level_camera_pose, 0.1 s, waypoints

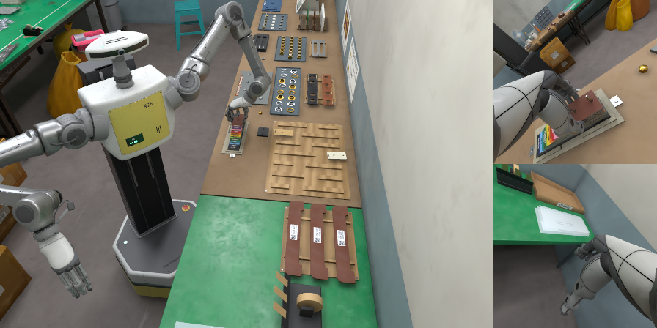R -510 949 559, 0 100 0, 62 0 -78, 104, tips 9 -10 133, 25 112 135, 7 113 135, -11 113 131. L -62 1079 1500, 0 100 0, 99 0 -12, 45, tips 13 -19 134, 26 -80 135, 7 -80 136, -11 -47 60. Base. Camera 1139, -1 68 73, 100 2 0
R373737390500600500562500422104t500500500i500500500m500500500r500500500 L485770625500600500599500488045t500500500i500500500m500500500r500500500 B500500500

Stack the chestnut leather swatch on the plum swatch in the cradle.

L485770625500600500599500488031t499493499i499504499m500504499 B500500499
